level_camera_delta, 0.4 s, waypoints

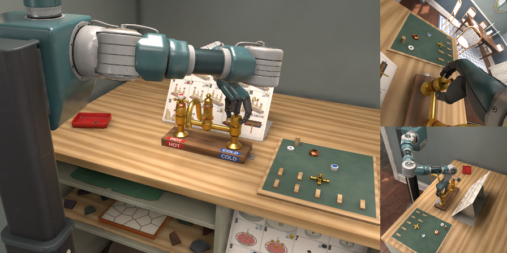R 163 509 1095, 0 100 -1, 73 -1 -69, 41, tips 15 18 124, 24 74 125, 6 75 125, -10 41 60, -22 40 55. Base. Camera 1512, 1 45 89, 100 -2 0

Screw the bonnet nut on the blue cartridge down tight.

R500500499501409501501t500500500r500500505l501498503 B500500500
